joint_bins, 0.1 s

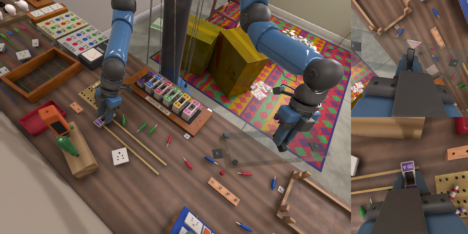R joints -10 26 61 -17 -68 43, 660 -173 878, 37 -21 -91, -49 -87 0, 33. L joints 22 45 60 2 -86 -5, 710 457 1054, 32 9 -94, 27 -96 0, 18. Torso joints 782. Base. Camera 1002 107 1529, -53 1 -85, -16 98 11

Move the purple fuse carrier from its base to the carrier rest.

128 128 128 128 128 128 125 128 128 128 128 128 128 0 128 128 128 128
